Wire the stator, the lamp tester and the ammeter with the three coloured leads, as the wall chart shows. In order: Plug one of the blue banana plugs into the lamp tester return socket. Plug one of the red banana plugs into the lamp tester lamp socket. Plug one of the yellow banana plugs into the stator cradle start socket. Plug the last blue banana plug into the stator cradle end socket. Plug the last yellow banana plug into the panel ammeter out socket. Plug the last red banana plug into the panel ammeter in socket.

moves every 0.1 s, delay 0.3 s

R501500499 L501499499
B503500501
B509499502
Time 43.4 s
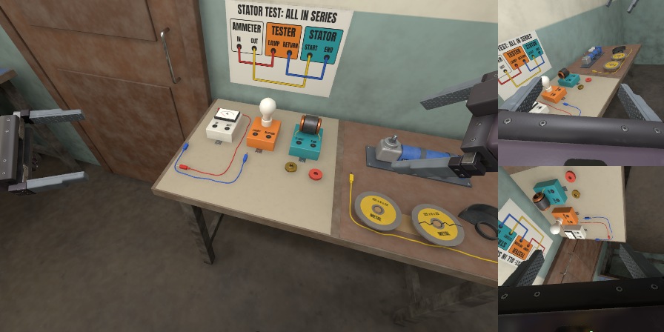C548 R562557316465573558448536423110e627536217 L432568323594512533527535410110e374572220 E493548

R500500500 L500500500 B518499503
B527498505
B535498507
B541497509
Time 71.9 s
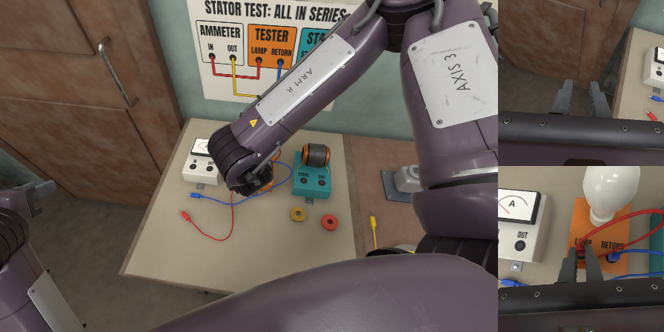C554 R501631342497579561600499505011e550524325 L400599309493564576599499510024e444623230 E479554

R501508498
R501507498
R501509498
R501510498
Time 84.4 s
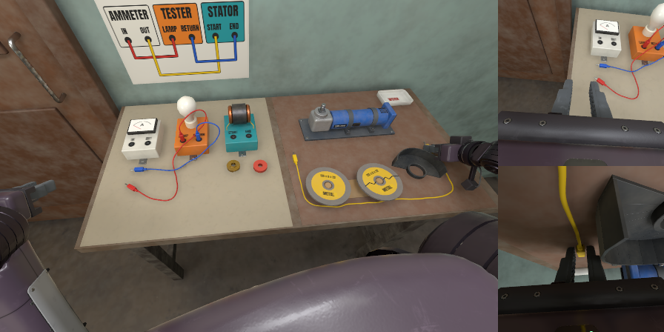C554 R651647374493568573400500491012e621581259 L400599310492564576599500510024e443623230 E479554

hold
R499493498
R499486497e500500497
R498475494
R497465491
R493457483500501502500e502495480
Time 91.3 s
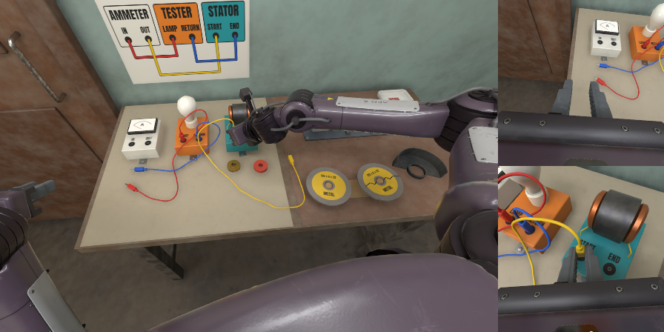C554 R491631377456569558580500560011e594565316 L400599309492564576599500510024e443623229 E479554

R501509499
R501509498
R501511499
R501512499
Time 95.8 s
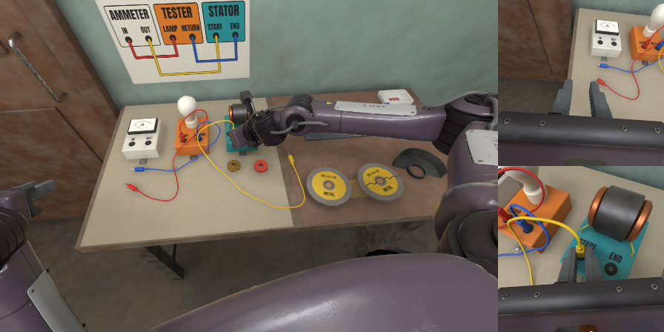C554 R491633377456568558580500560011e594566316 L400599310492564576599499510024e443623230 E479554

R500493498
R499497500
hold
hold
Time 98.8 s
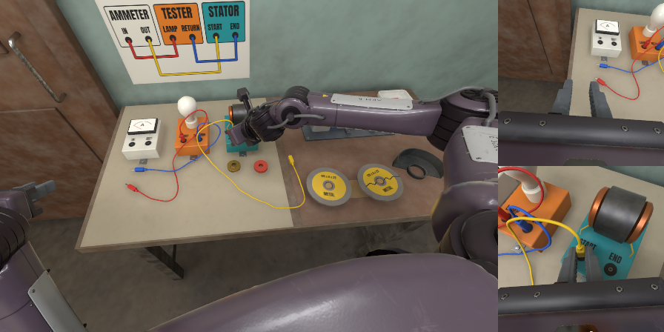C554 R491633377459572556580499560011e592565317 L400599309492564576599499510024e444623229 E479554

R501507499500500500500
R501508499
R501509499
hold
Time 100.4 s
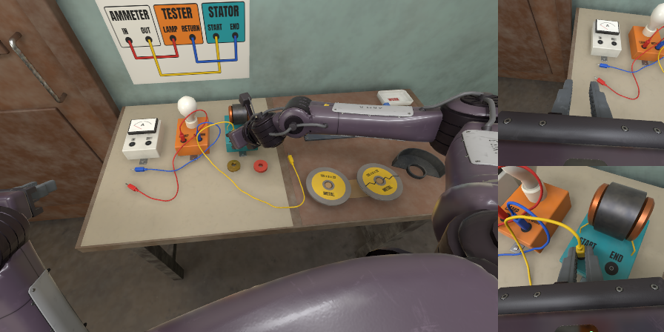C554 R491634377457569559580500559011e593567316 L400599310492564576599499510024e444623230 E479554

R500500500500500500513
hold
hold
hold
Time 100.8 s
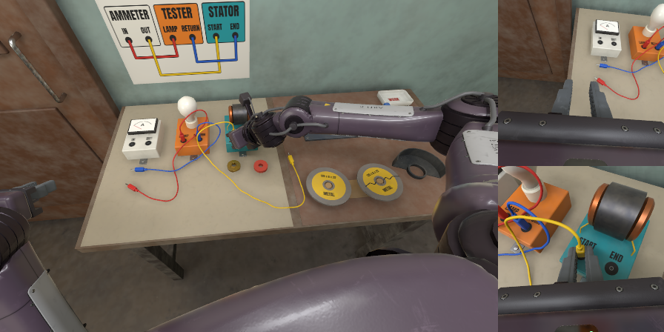C554 R491634377457569559580500560011e593567316 L400599310492564576599500510024e444623230 E479554

hold
hold
hold
hold
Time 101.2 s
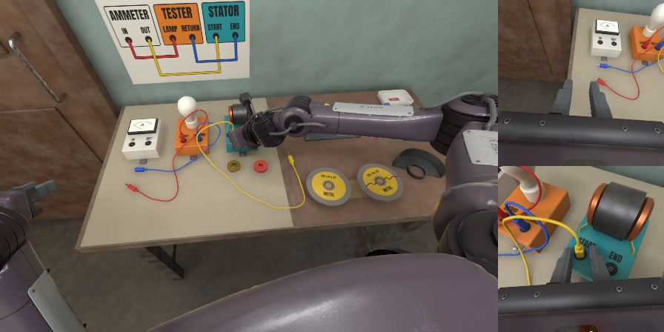C554 R491635378457569558580500559024e593567316 L400599309492564576599499510024e444623229 E479554

hold
R502495496
R505490492
R509481485
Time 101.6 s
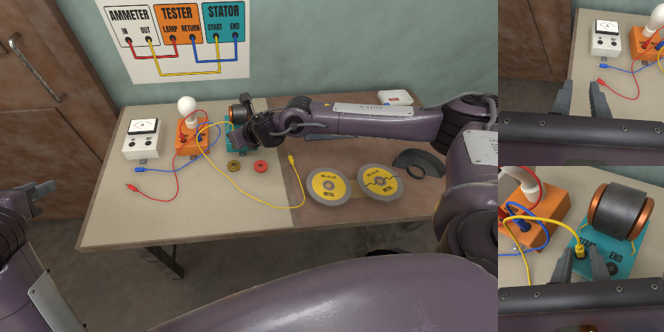C554 R491634377457569559580500560024e593567316 L400599309492564576599500510024e444623229 E479554

R510472479501499499500
R501465477504493496500
R489465477508485491500
R477473482513475486500e491488509
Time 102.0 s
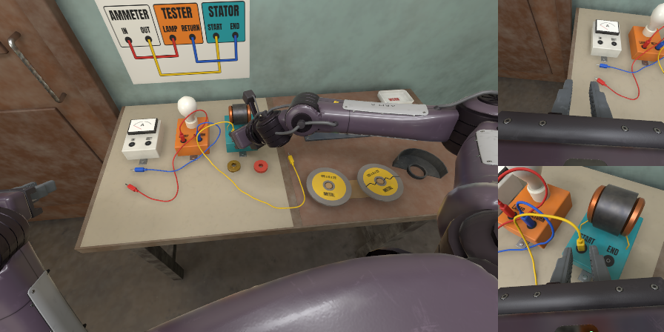C554 R494627371457568559580499560024e598564313 L400599309492564576599500510024e444623229 E479554

R470483489517467482500
R469489492519464481500
R471492493521464481500
R471493493522464482500
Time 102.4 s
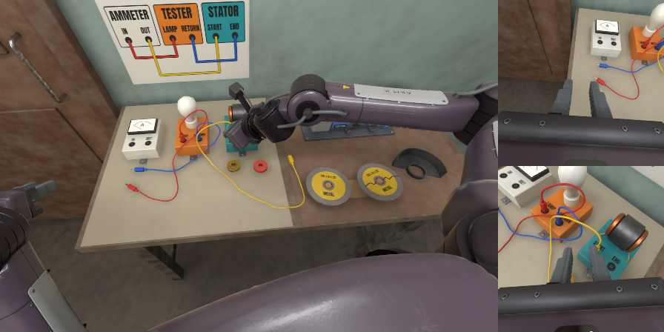C554 R485615364450567555551472581024e596559316 L400599310492564576599499510024e444623230 E479554

R471495492523463483500e483491511
R470496493524463484500
R470498494524464485500
R470499493525464486500
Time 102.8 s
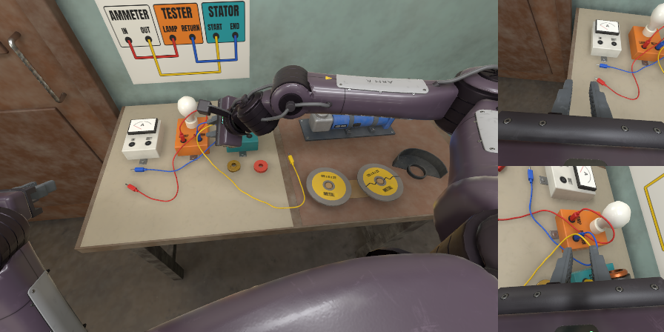C554 R474613362441566547498442581024e591557319 L400599309492564576599500510024e444623229 E479554

R470500493526464487500
R471501493527464489500e477491508
R471503493527464490500
R471505494528464491500
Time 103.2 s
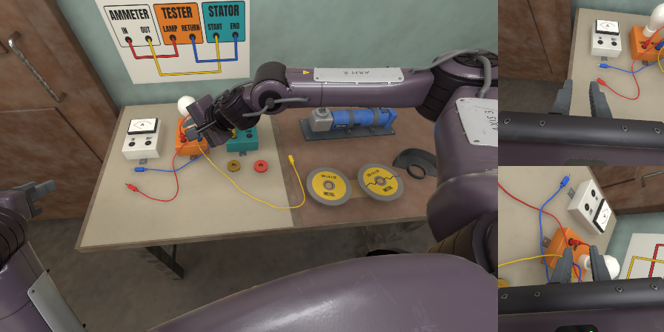C554 R461612359433565536447424538024e582554324 L400599309492564576599499510024e444623229 E479554

R471507494529464492500
R472509493529464493500
R473511493530464494500e469494505
R475514494530465496500e470494504
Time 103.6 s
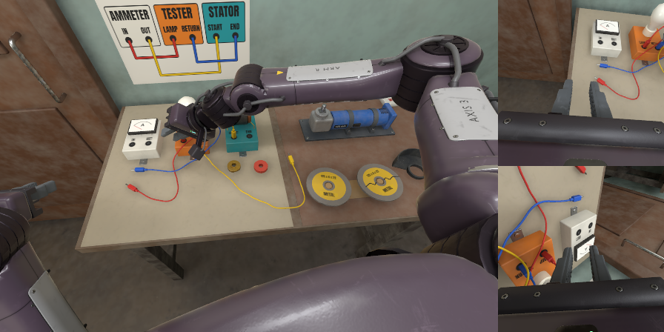C554 R447615357426563524432432471024e572551328 L400600309492564576599500510024e444623229 E479554

R477517495530465498500e468498502 Le500500502
R478522495529466499500
R478526495527469499500
R481529496520477500500
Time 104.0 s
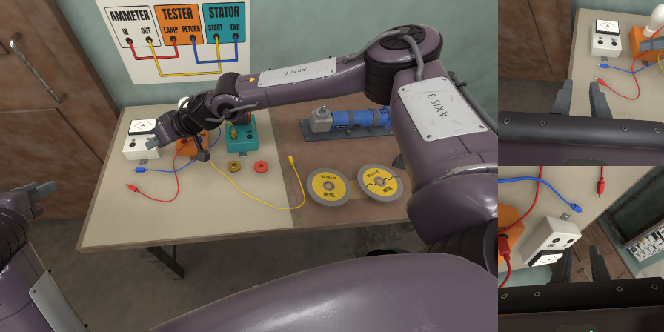C554 R435621355422562510460464415024e559548330 L400600309492564576599499510024e445624229 E479554

R486529497512487501500
R493523497505495501500
R498515498
R500507500501500500500
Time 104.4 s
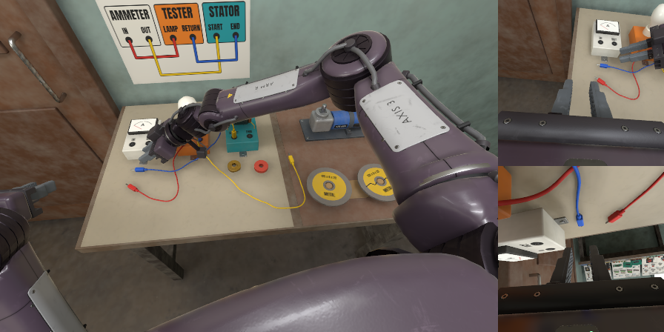C554 R425635353421561499501499400024e542553329 L400600309492564576599499510024e444623229 E479554

hold
hold
hold
hold
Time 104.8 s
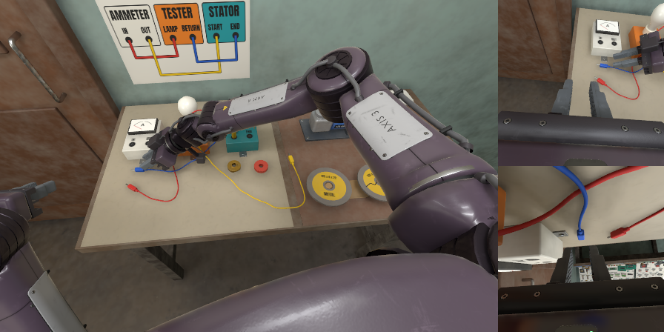C554 R424639353421561499502501400024e540556328 L400599309492564576599499510024e444623229 E479554

hold
R502498499
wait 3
R499501499
R496503499
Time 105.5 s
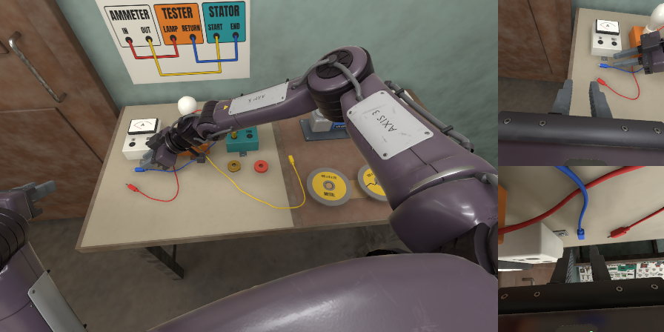C554 R424639353421561499502501400024e540556328 L400599309492564576599499510024e444623229 E479554

R493507499499500500500
R490510499
R489512498
R491512498
R495510498
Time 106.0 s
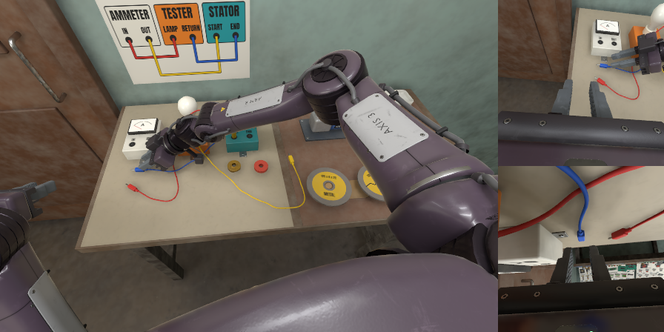C554 R422641353421561498502500400024e536559327 L400599309492564576599499510024e444623229 E479554

R498506499
R500502500
hold
hold
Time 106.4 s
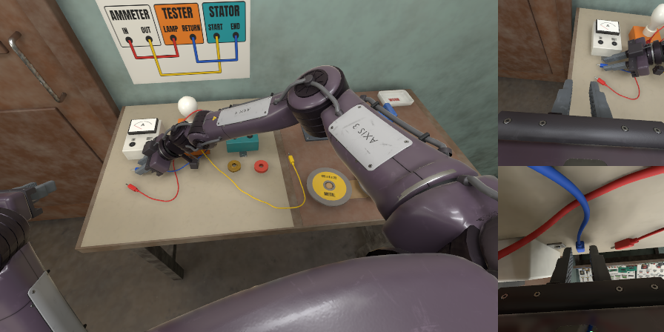C554 R418646353421561498502500400024e532563326 L400600309492564576599499510024e444623229 E479554

R501499499500500501476
hold
R501499499500500500500
hold
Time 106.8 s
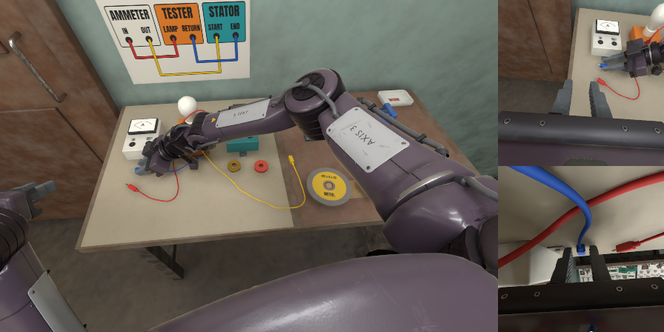C554 R418647353421561498502500400024e532563326 L400599309492564576599499510024e444623229 E479554

hold
hold
hold
hold
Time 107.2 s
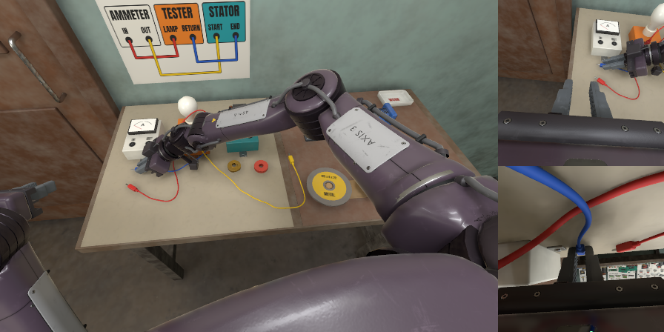C554 R418647353420561498502500400011e532563326 L400599309492564576599499510024e444623229 E479554

R502494499
R502486498
R504475497499501500500
R508467495497503500500
R513462492492509499500
R518462488487515499500
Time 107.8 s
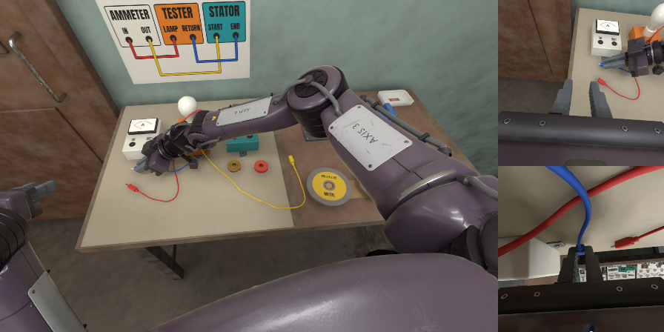C554 R418643352421561498502500400011e535559327 L400600309492564576599499510024e444623229 E479554

R523465486482521499500e531481504 Le500500502
R527471487478527499500e531486502
R529475488475531499500
R532478489473533500500
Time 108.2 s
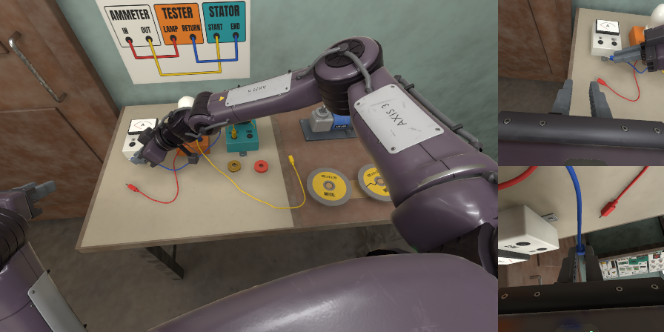C554 R423629349421561502488488401011e544551329 L400600309493564576599499510024e444623229 E479554

R535481491472534502500
R538484493473535503500
R539487495473535504500e530501495
R539490497474535505500e528500494
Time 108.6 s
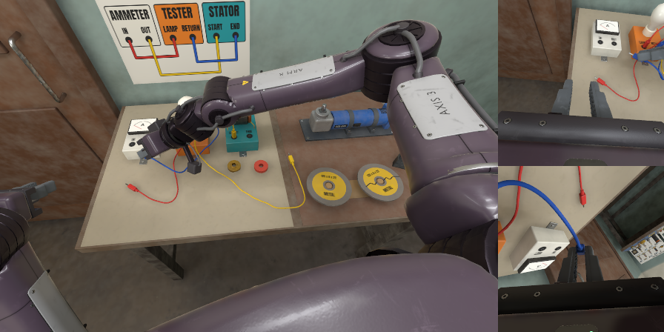C554 R436617344425565514448456427011e559547330 L400599309493564576599499510024e444623229 E479554

R539492500475536506500e527501492
R539493502475536507500
R540494505475536508500
R540497507476537508500
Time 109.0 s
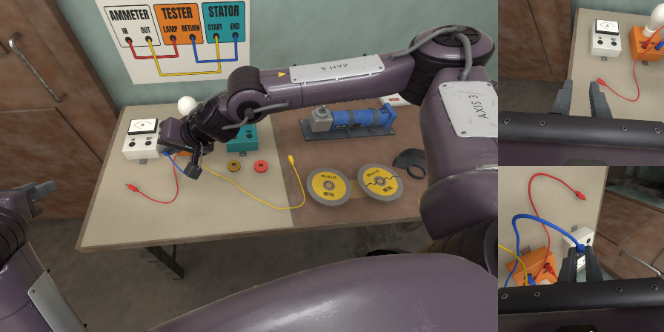C554 R455610342432569527428431494011e577548326 L400599309493564576599499510024e444624230 E479554

R540499509476537509500
R539500511477537510500
R538501513478538511500e520500489
R536502516479539512500e517500490
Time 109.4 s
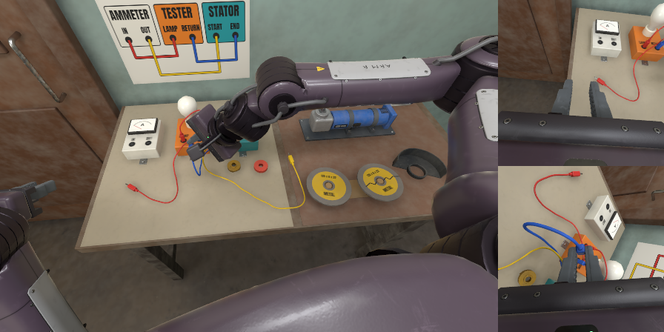C554 R470608344440572536447431549011e587549322 L400599309493564576599499510024e444623230 E479554

R535504520480539513500e516501490
R533506523481539514500
R529509527482540514500
R524512531483539514500
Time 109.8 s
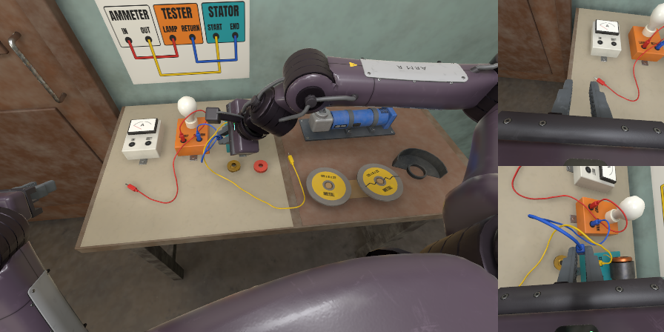C554 R489609352451576544507454588011e598550315 L400599310492564576599500510024e444623230 E479554

R518518535485536514500
R513524536488531512500
R507528530493521508500
R502528522497511504500
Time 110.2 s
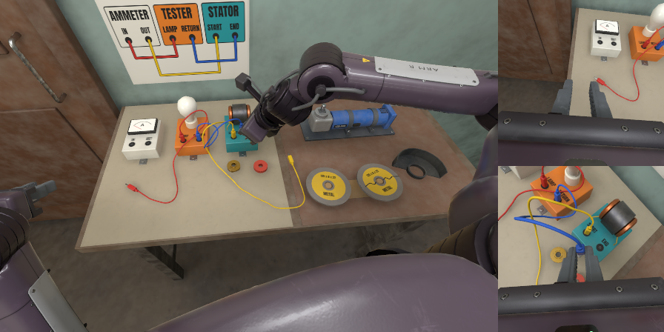C554 R500613363461579548559481578011e600552313 L400599310492564576599500510024e444623230 E479554

R499523512499504502500e492507505
R499515504e495502503
R499506500
hold
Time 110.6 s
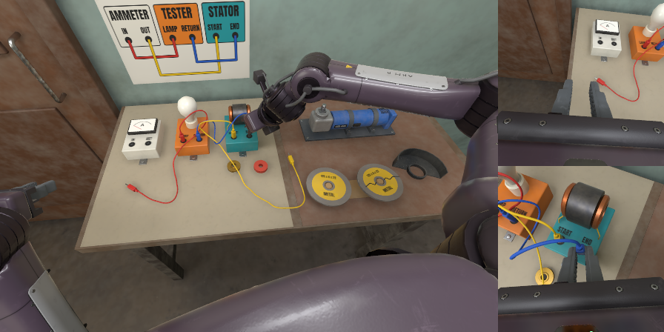C554 R504626377468580550584500554011e596557316 L400599309492564576599500510024e444623229 E479554

hold
hold
hold
hold
